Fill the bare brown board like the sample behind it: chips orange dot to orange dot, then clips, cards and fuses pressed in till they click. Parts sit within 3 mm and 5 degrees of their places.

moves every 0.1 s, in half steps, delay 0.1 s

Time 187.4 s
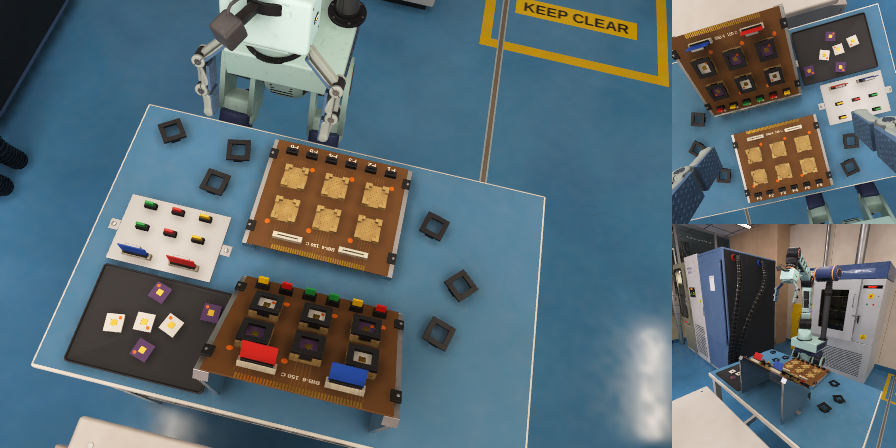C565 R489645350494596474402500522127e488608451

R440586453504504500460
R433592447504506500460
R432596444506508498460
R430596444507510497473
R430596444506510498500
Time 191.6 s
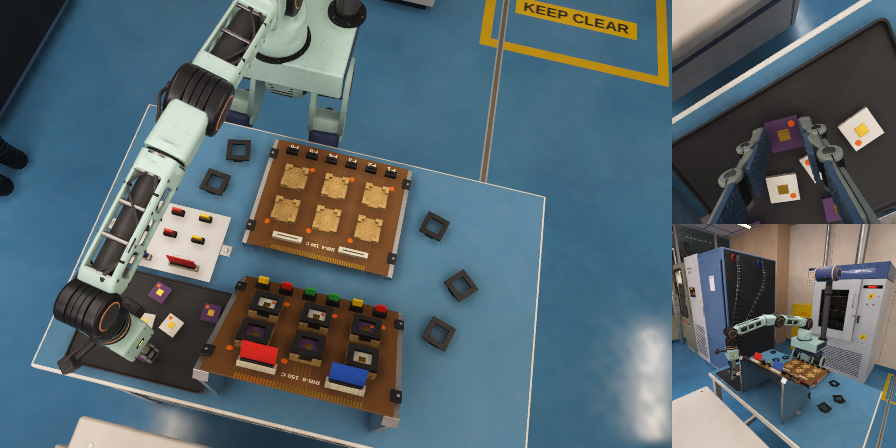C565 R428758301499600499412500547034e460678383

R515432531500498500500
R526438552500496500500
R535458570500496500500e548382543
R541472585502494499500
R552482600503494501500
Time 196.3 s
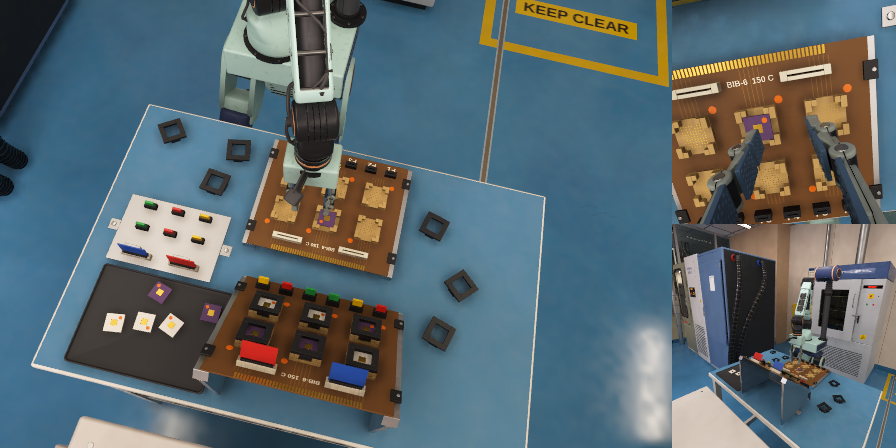C565 R503742371501600498400501510049e495613436

R371504470503454501500
R379506446501452502500
R390506426501452502500
R400506413501452502500e468538427
R406508402499450503500
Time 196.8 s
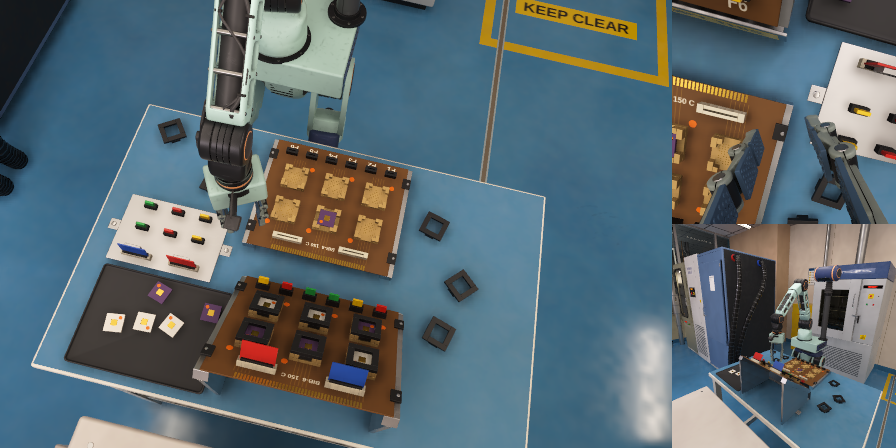C565 R471743359502600500406501467049e484616428

R417506396499450503500
R421506392499452503500
R426508388499452503500
R430510386496454502500
R440522395496460502500
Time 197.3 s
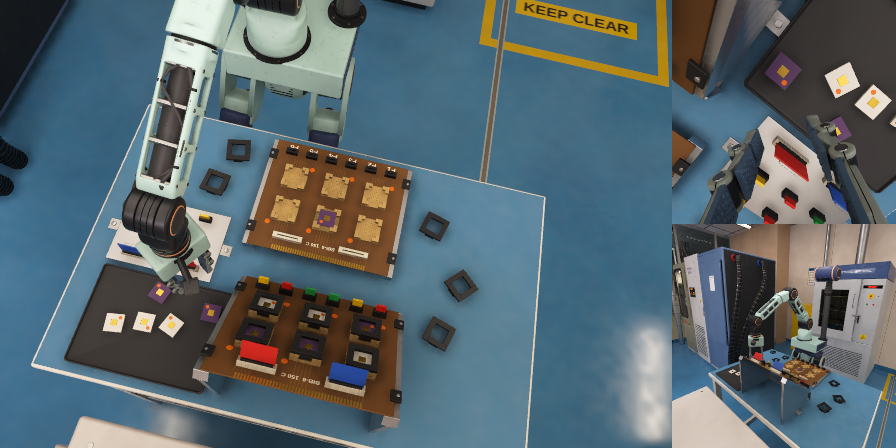C565 R449744330501600501430502429049e472632406

R450542415496468502500
R470550443496480502500
R485544469496488502500
R498528490
R501512497
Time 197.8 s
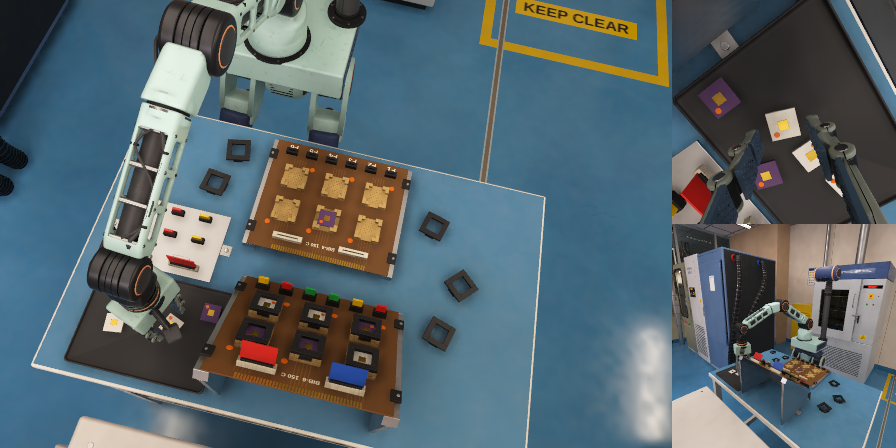C565 R439755313501600501447501415049e463653392

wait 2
R500500500500500500500
hold
R500500500
R503502501500502500500
R505510502500506500500
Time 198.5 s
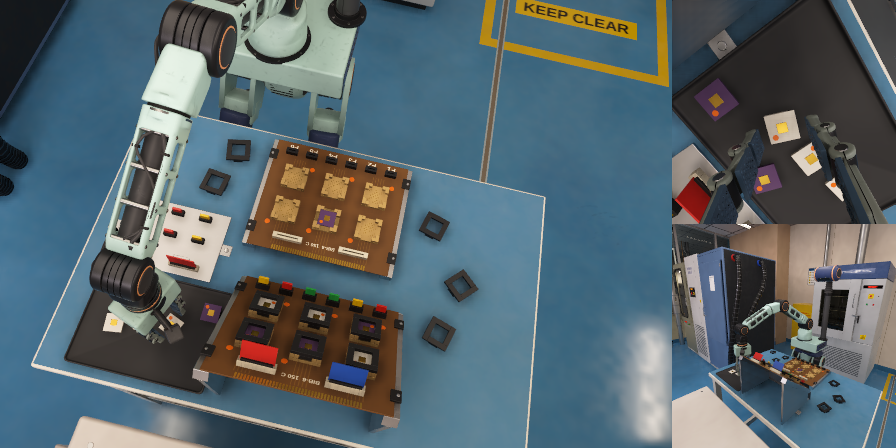C565 R439756313500600500447500415049e463654392

R503518501
R501522502500502500500
R500518500
hold
R500502500
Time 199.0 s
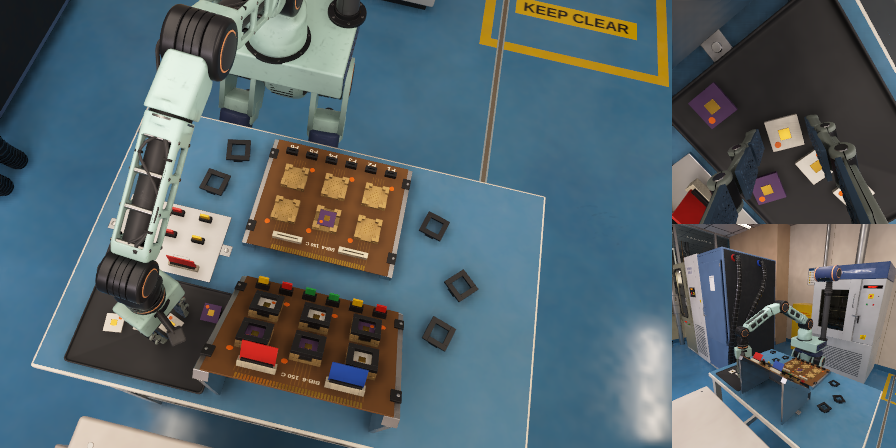C565 R440760314500600500444500417049e463655391

R500500500500500500476
hold
hold
hold
hold
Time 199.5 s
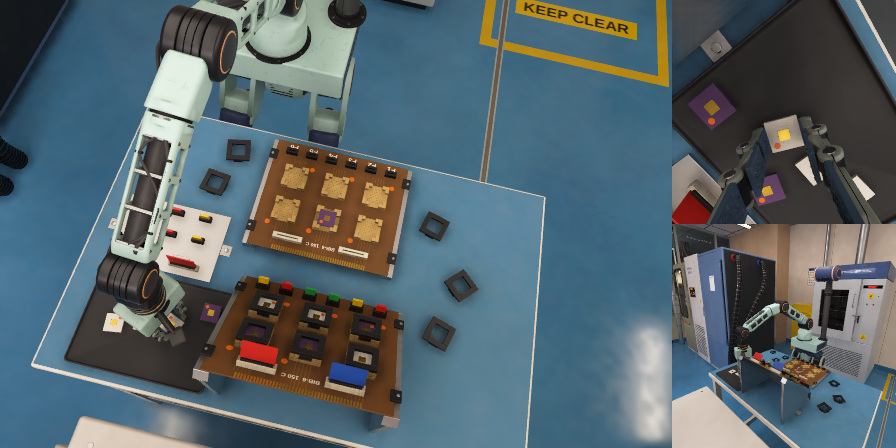C565 R440760314500600500444500417034e463655391

hold
hold
hold
R500486500
R502470504500502500500
R507444512500506500500
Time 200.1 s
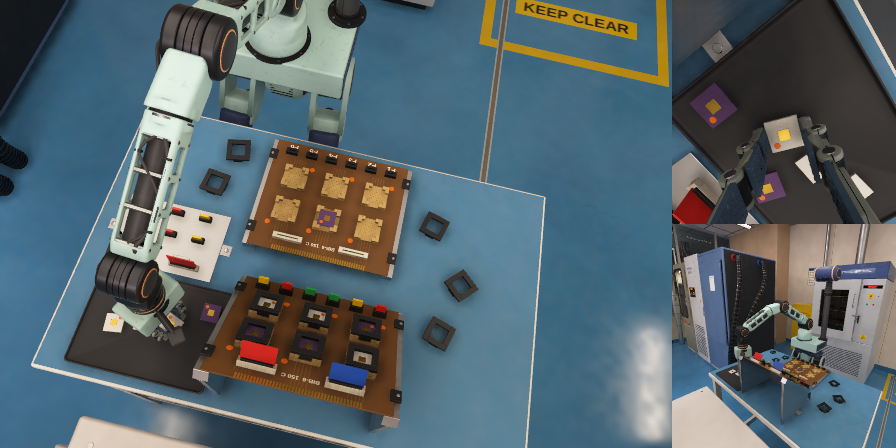C565 R440758314500600500444500417034e463655391

R516426524500512500500
R534420547500520500500
R553430571502528499500
R565452590502536499500
R571472601504540498500
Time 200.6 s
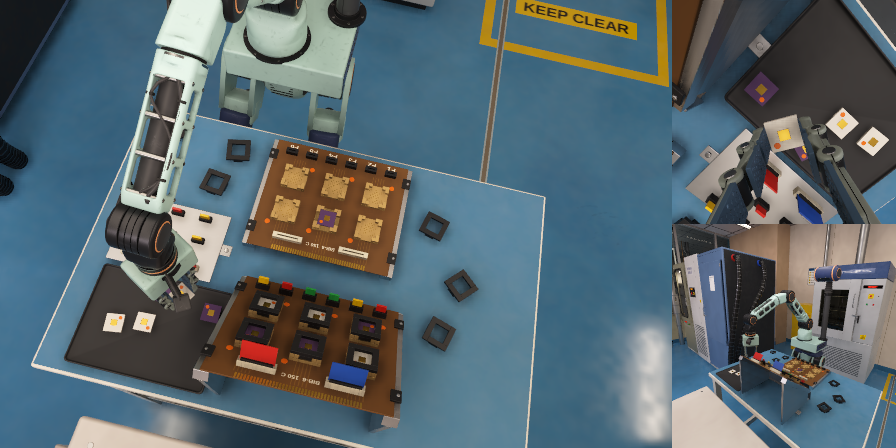C565 R449740326500600499430499428034e469637402

R575484604504542498500
R574488602502542499500
R575488604502544499500
R575488604504544498500
R574490602504542498500
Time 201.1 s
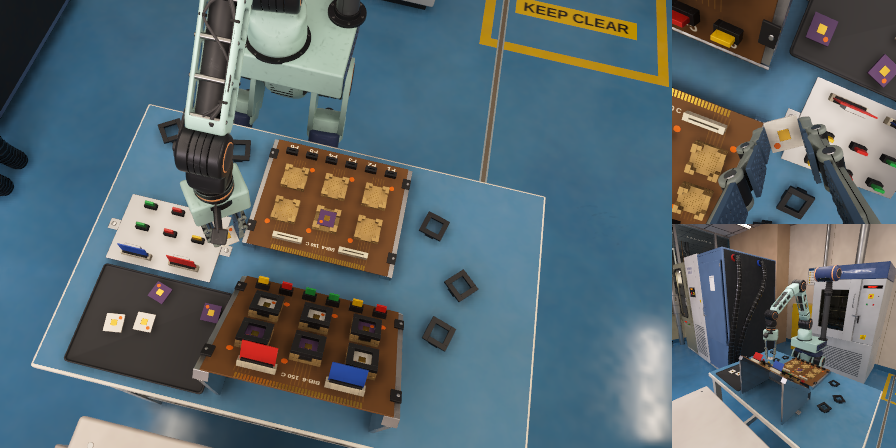C565 R468735354500600499408499462034e481618425

R574490602502542499500
R575490605502544499500
R574494602501542497500
R572512596503540497500
R563534587504536498500
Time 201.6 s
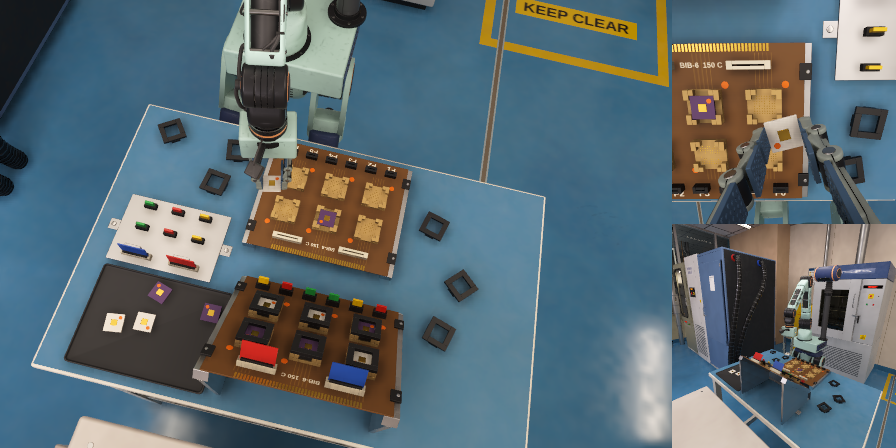C565 R488734382500600498400500500034e487609449

R547558563502530499500
R529570540502522499500
R514560518501514497500
R505540507
R501518502
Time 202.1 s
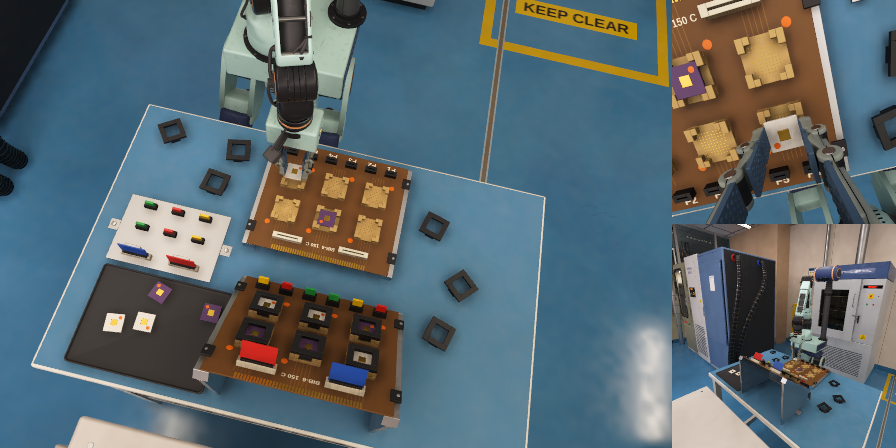C565 R497748394500600500402500522034e489609449

R500504500500500500500
hold
hold
R500502500
R502504499
R502506499500502500500
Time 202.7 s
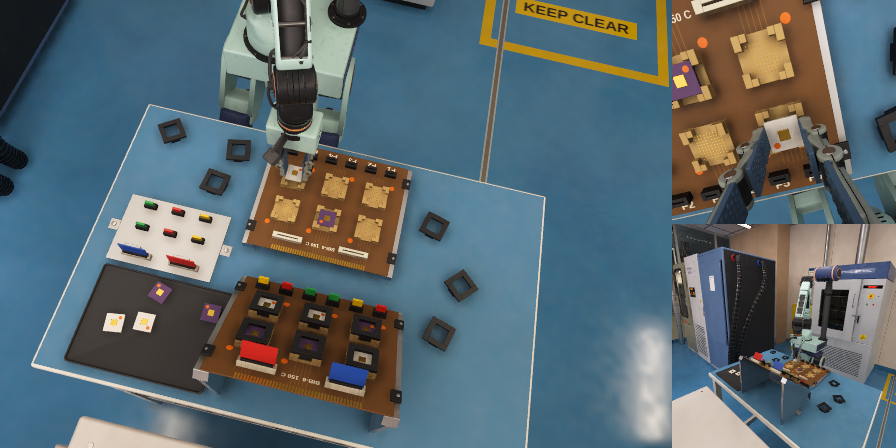C565 R497750395500600500402500522034e490609447

R500506500
R500508500
R500510500
hold
hold
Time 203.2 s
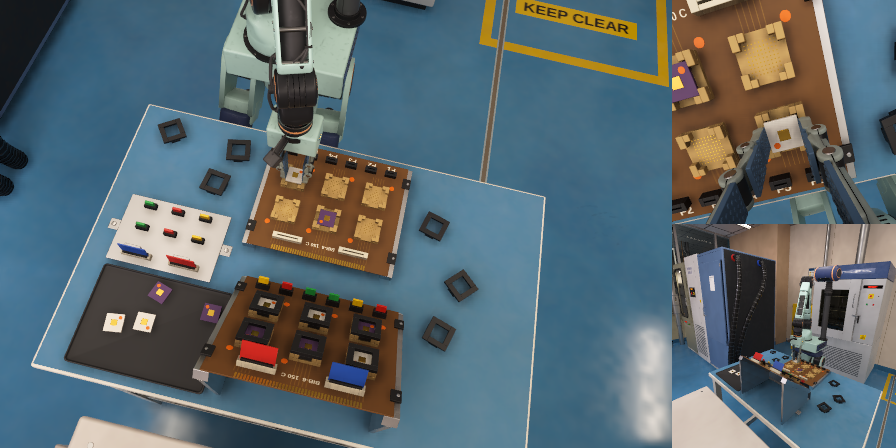C565 R497752395500600500403500523034e490610444

R500500500
hold
R500500500500500500515
hold
hold
hold
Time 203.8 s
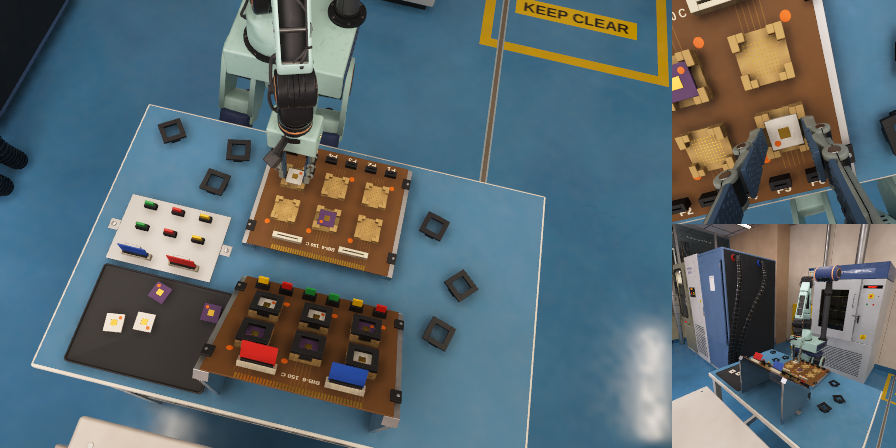C565 R497752394500600500403500523047e490610444

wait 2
R500498500
R499488498
R497474497
R484454487500502500500
R468440470500504500500
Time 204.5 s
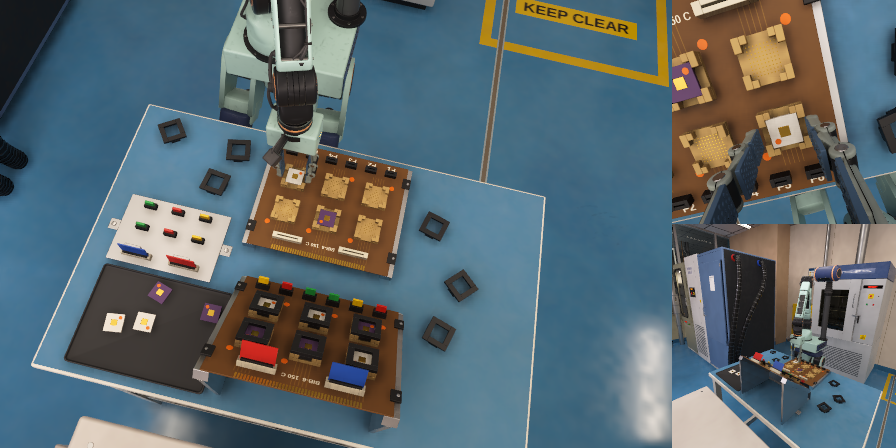C565 R497749394500600500403500523049e490609447

R443448445500506500500
R425468427500508500500
R413486414503510501500
R410498411501512502500
R409506410498512501500e491526419
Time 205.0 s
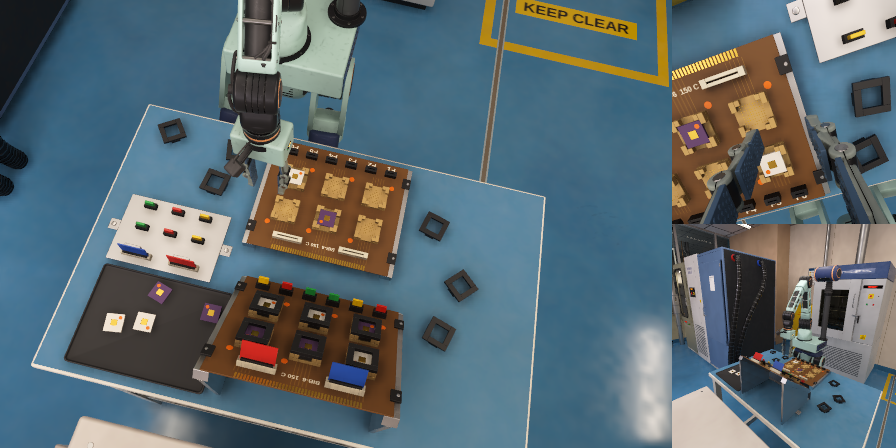C565 R481738379501600500404500529049e486610444

R411506413498512501500
R410506411499512503500
R407506410498512501500
R410506411498512501500
R411508413498512501500
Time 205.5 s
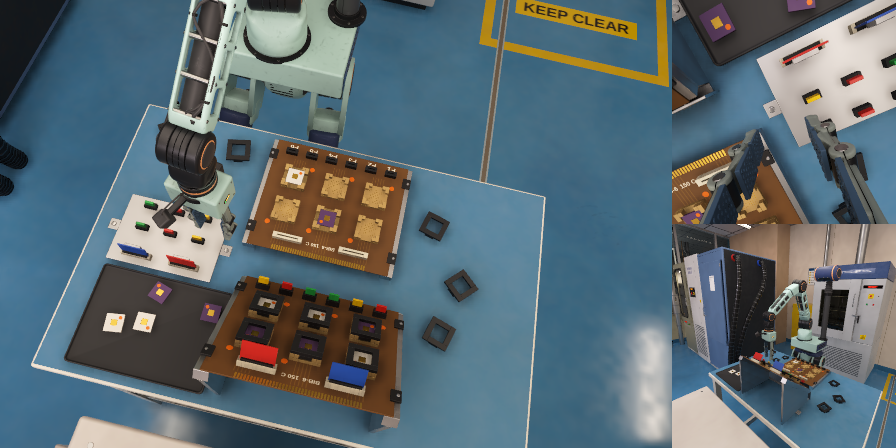C565 R457740355501600501408500540049e481619422

R413518414498510501500
R416532420498510501500
R436552438498508501500
R458562456497506503500
R479554476497504503500
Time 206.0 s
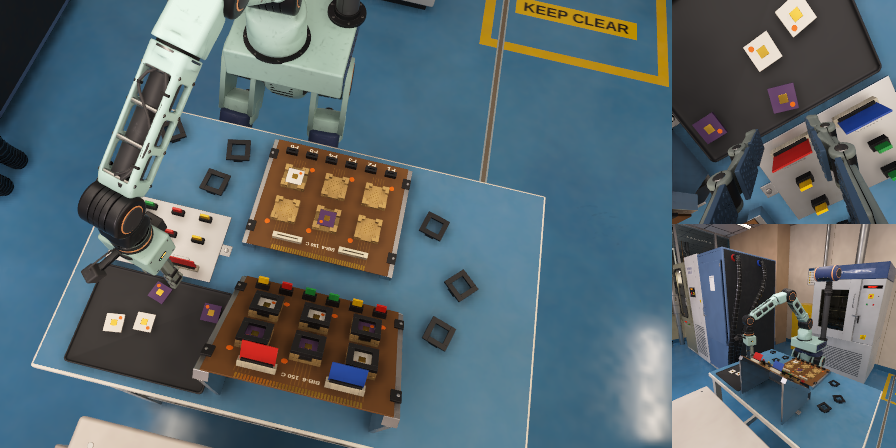C565 R435747333501600501412500548049e470637402

R494536490
R499518498
hold
hold
hold
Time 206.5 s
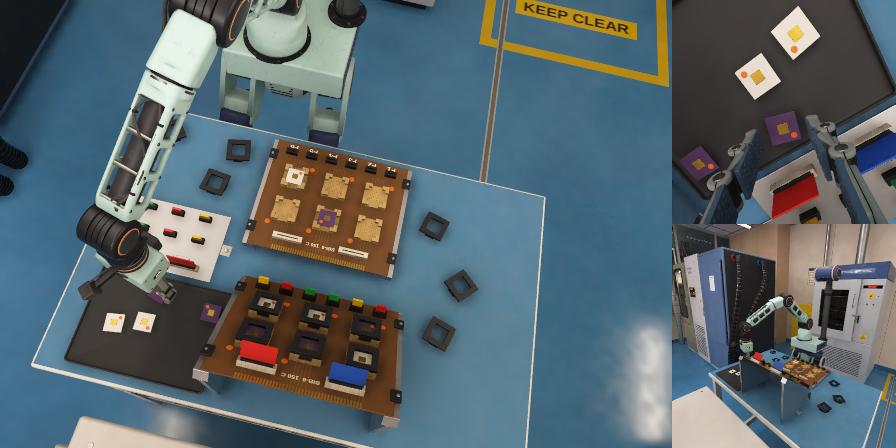C565 R432755330500600500413500550049e468643398

hold
hold
R502512499
R502522499
R502526499
R500518500
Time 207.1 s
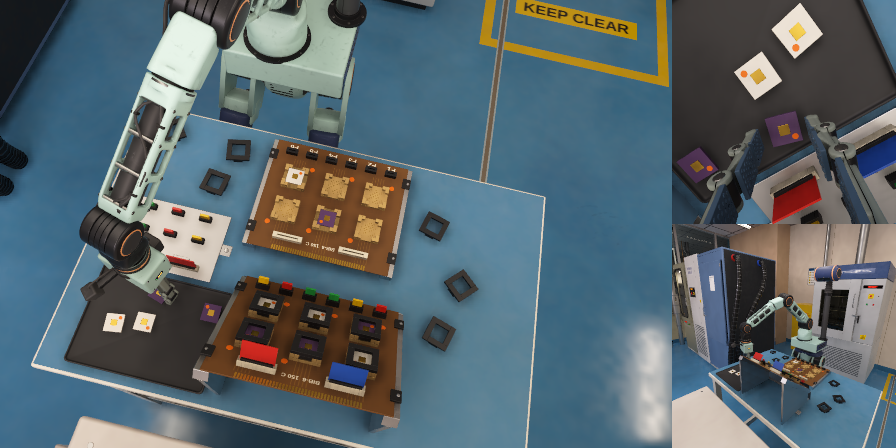C565 R432758330500600500413500550049e468644397

R500510500
hold
hold
R500498500500500500476
hold
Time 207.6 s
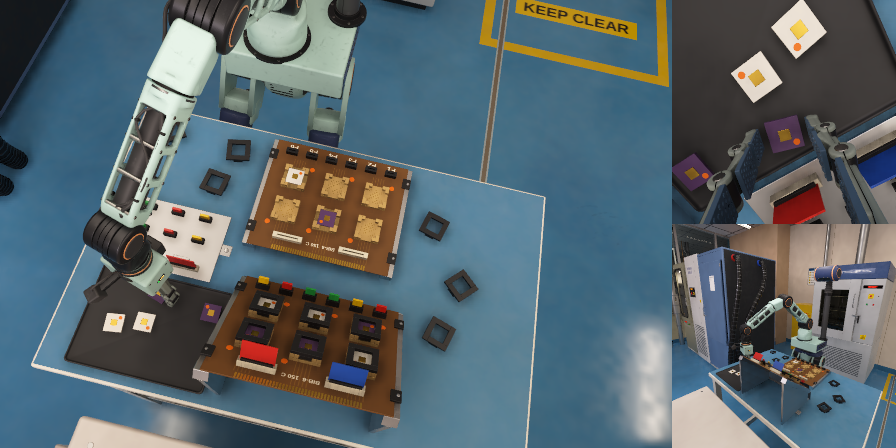C565 R432760330500600500413500550049e468645396

R500500500
hold
hold
hold
hold
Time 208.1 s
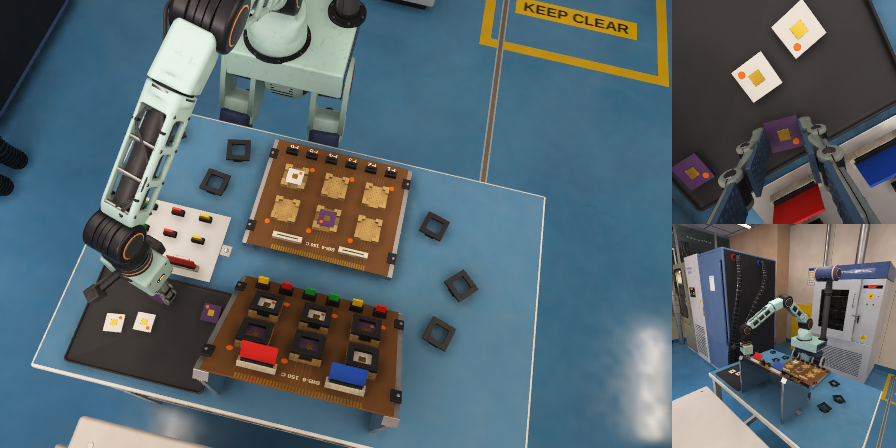C565 R432760330500600500413500550034e468645396

hold
R500488500
R501470502499496498500
R511440511500484500500
R525420520500470500500
R554418538500450500500
R577432557502434499500
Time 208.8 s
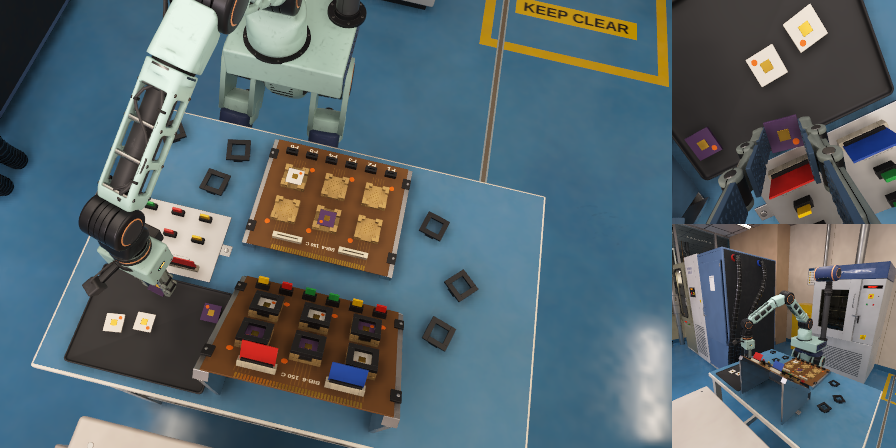C565 R435749332500600499408500539034e469637402

R593454568503424501500
R602470575503418501500
R605480578502416499500
R605484578502418499500
R607486577502416499500
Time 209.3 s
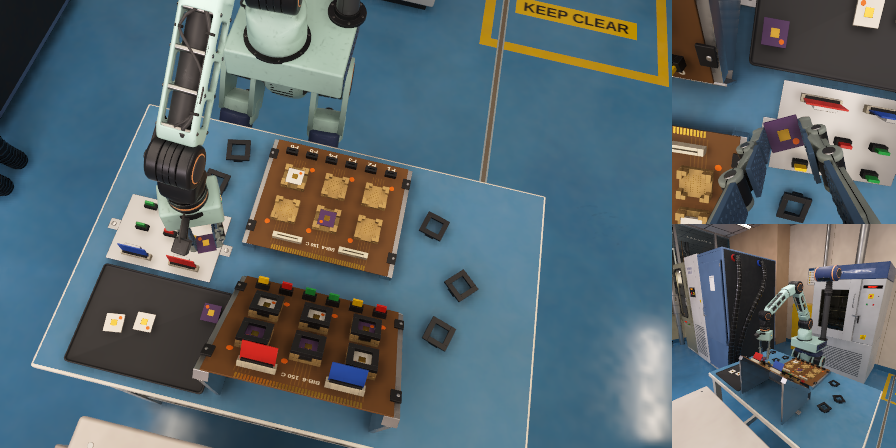C565 R459737350500600499404499470034e477619423

R607488577503416501500
R601504573503418501500
R593526568502422499500
R571552551502434499500
R543566532502450499500
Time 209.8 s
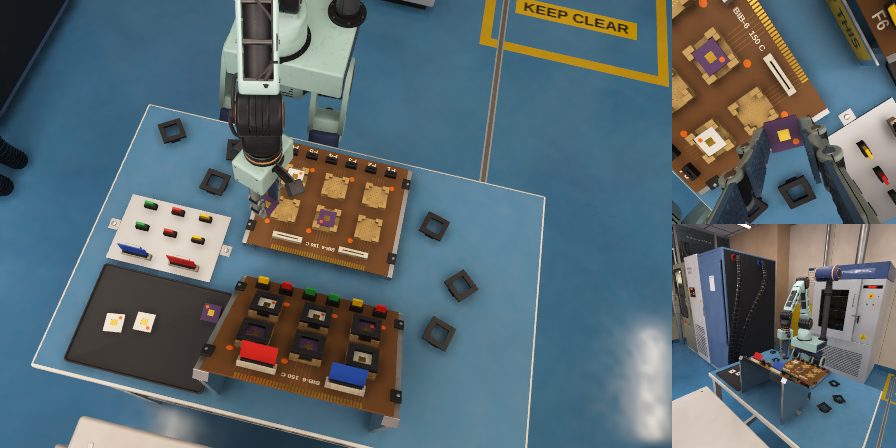C565 R487737371499600499452499412034e483611439

R521560515501468497500
R508538503499486498500
R501518502500494500500
hold
R500500500
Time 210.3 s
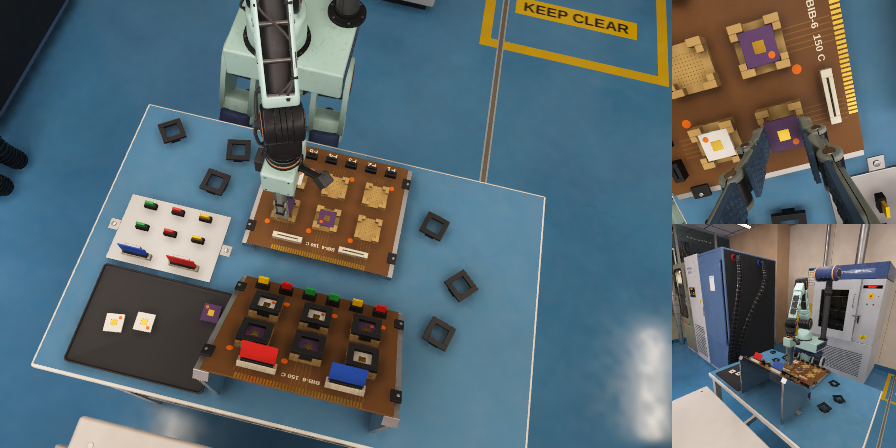C565 R493749375500600500478500402034e484614433

hold
hold
R500502500500502500500
R501504502
R501508502
R498508501
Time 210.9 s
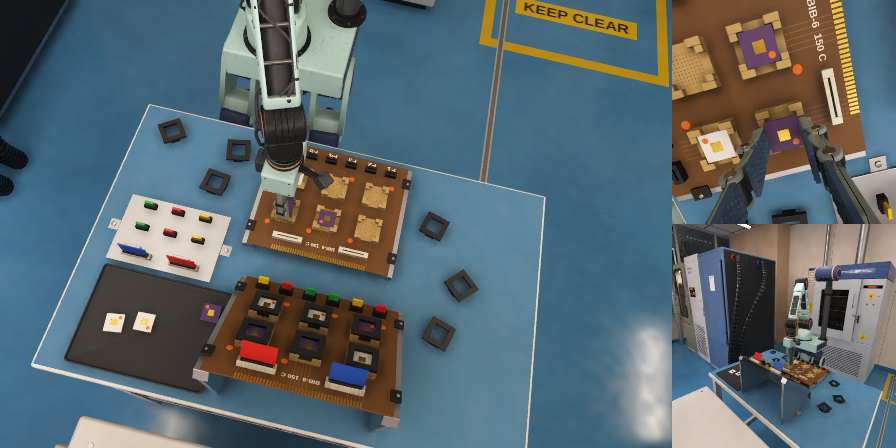C565 R493750375500600500477500403034e484614432

R500510500
R500510500
hold
R500502500
hold
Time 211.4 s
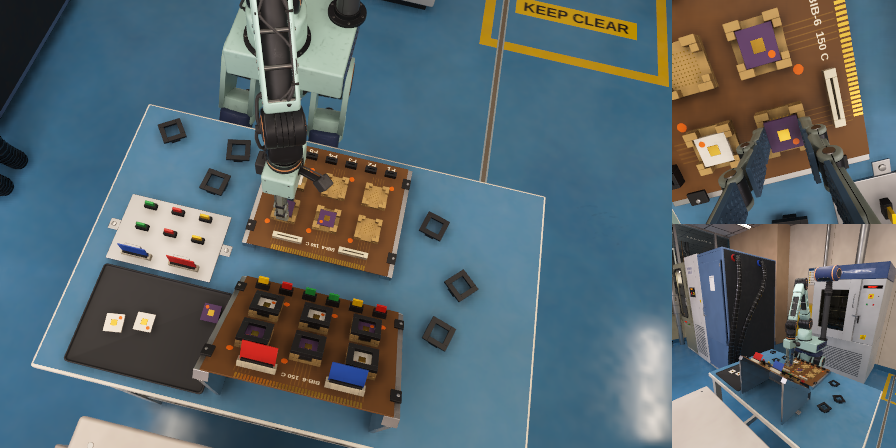C565 R493752375500600500477500403034e484614431

hold
R500500500500500500515
hold
hold
hold
hold
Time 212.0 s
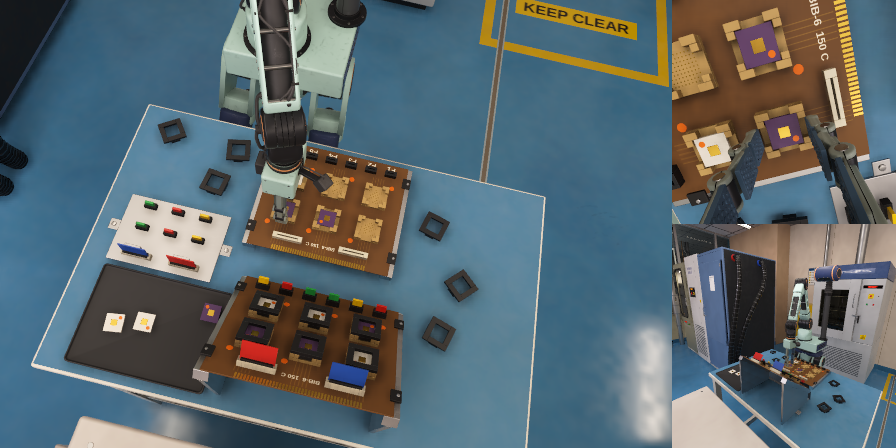C565 R493752375500600500477500403049e484614431

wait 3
R499492498
R497478499
R484462492
R460450477
R433458458
R405478442
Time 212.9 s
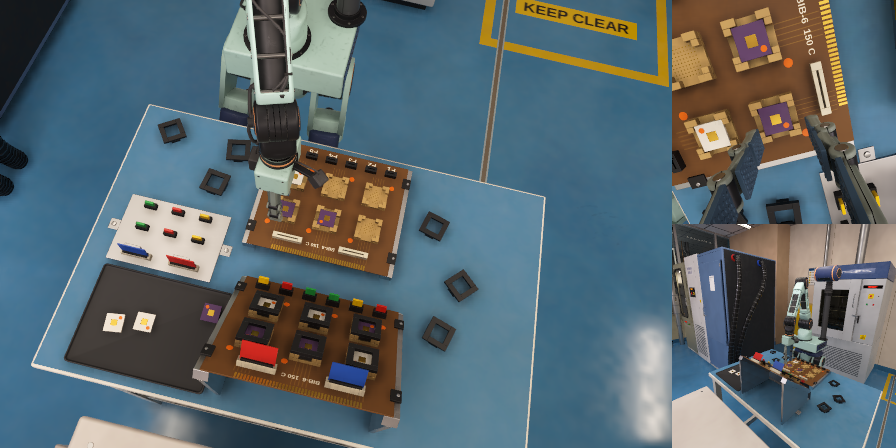C565 R489745373500600500477500403049e483613435

R389496429e466524453
R387504423e463534442
R391506417
R393508412
R398508408498498501500
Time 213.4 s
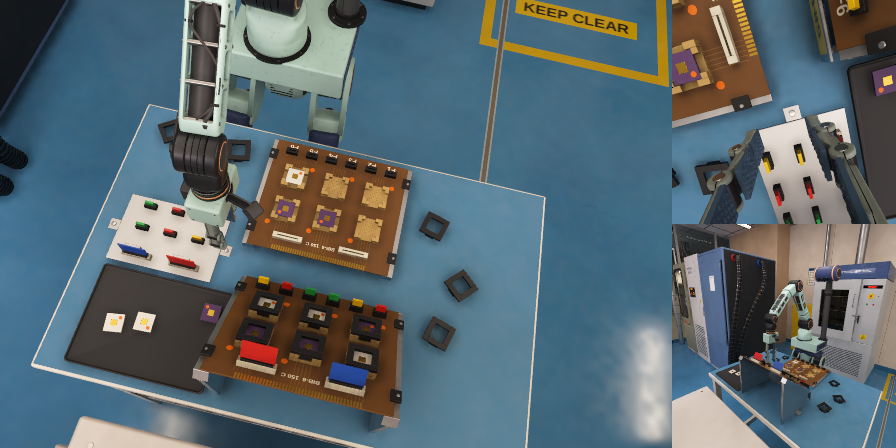C565 R461742354500600501477501403049e473620423

R404506403
R409506399
R414510395
R427524405
R442544420
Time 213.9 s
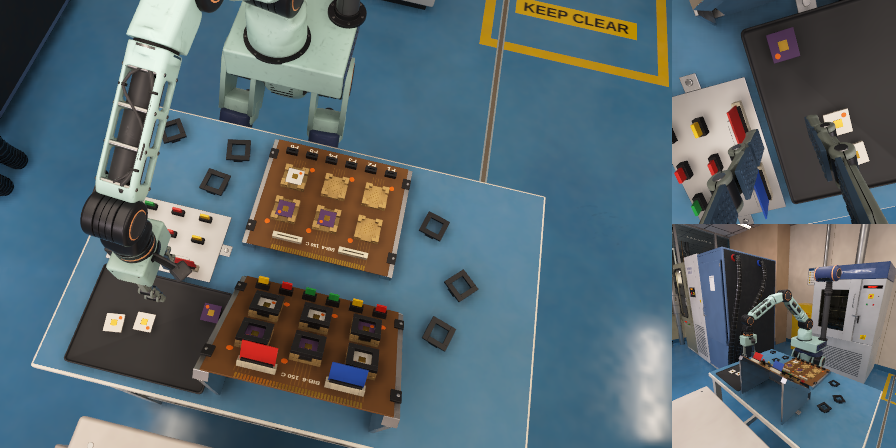C565 R436744328501600501478501402049e459639404

R461552447
R482546473
R495530489
hold
hold
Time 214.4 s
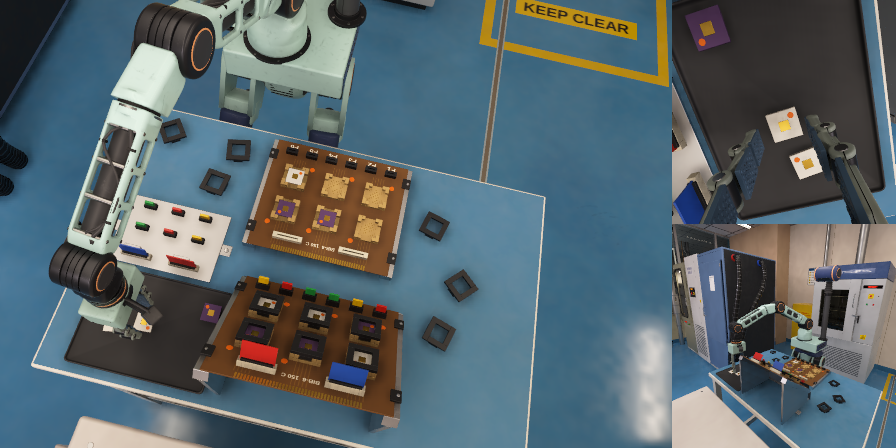C565 R426755315501600501478501402049e454657393

hold
hold
R503510501500494500500
R504520500500490500500
R502522499
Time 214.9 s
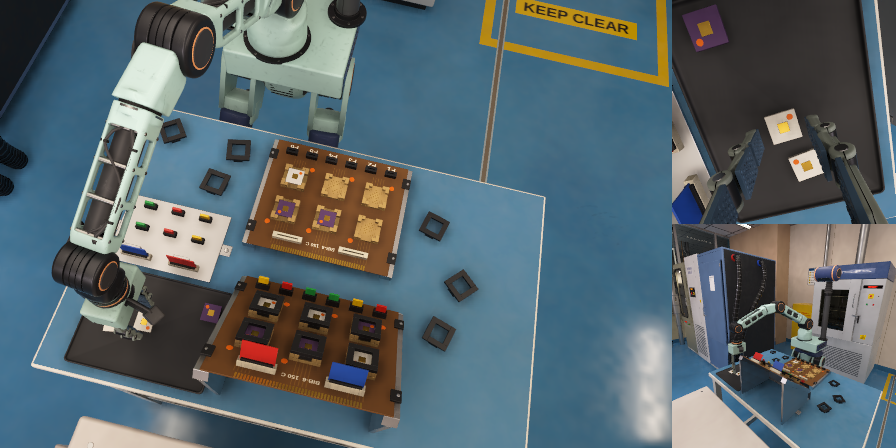C565 R427756315500600500480500402049e454657393

R500518500
R500510500
hold
hold
R500500500500500500476
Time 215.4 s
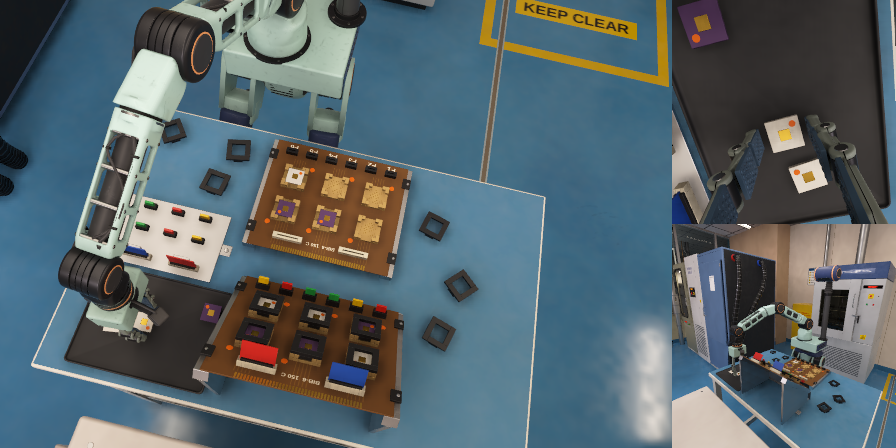C565 R427760315500600500482500402049e454658393

hold
hold
hold
hold
hold
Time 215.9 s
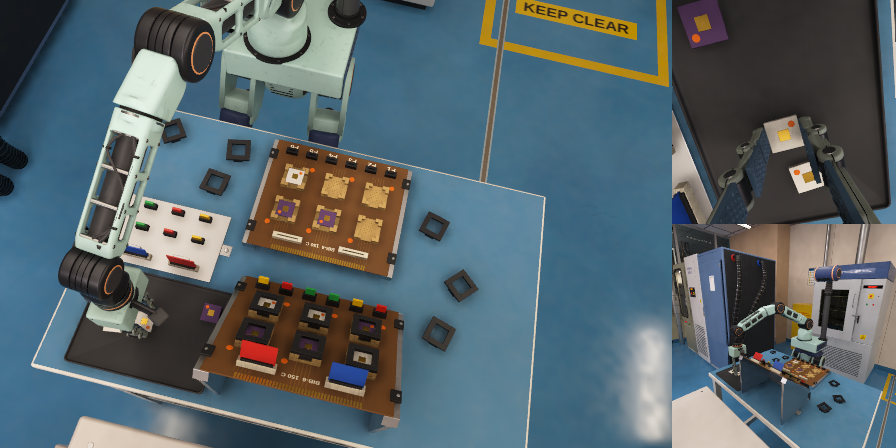C565 R427760315500600500482500402034e454658393

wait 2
R500484500
R502466504500502500500
R509442516500508500500
R521430537500514500500
R538438567500522500500
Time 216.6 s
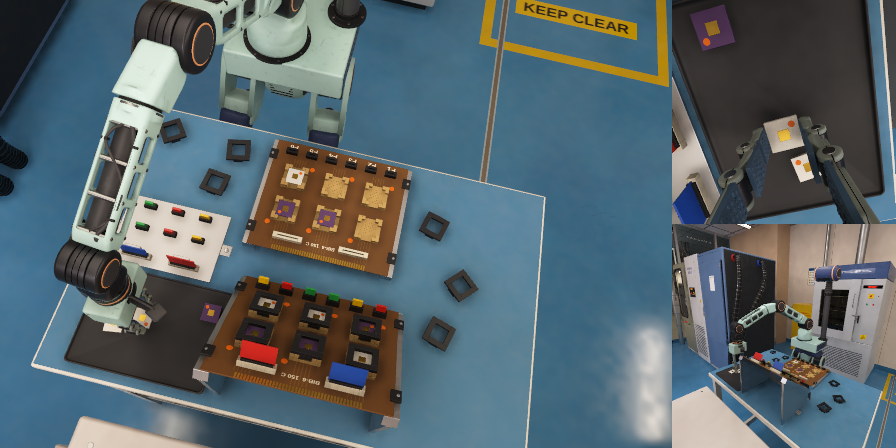C565 R428753316500600500480500402034e455654395

R555458592502532499500
R573478600504540498500
R589486597504548498500
R606490584502552499500
R615490570502552499500
